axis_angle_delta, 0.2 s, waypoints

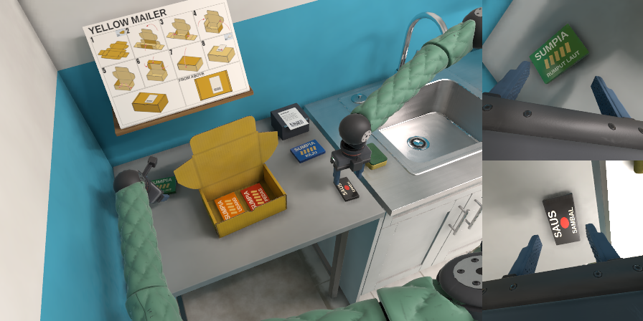R 580 26 67, 0 0 -100, -28 -96 0, 66. L 928 567 78, 51 -32 -80, -85 -32 -42, 92. Base. Camera 70 628 956, 64 -30 -71, -52 -84 -12

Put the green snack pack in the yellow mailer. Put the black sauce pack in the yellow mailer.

right position: 0.1 0.0 0.0
left position: 4.4 -2.1 -0.7; rotation: 0.47 -0.08 -0.88 35.0; gripper: 9.3
base: 0.0 0.0 0.0
